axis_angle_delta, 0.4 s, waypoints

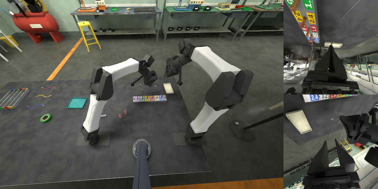R 424 -176 194, 39 46 -80, -28 89 37, 26. L 428 -66 95, 8 -57 -82, 100 5 7, 2. Head 0 52. Camera -85 0 638, 62 0 -79, 0 -100 0

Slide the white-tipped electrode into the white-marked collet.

right position: 2.0 8.5 6.6; rotation: 0.91 0.29 0.30 19.3; gripper: 2.6
left position: -0.1 7.2 9.4; rotation: -0.56 -0.39 0.73 24.8; gripper: 0.0
head: 0.0 -0.1
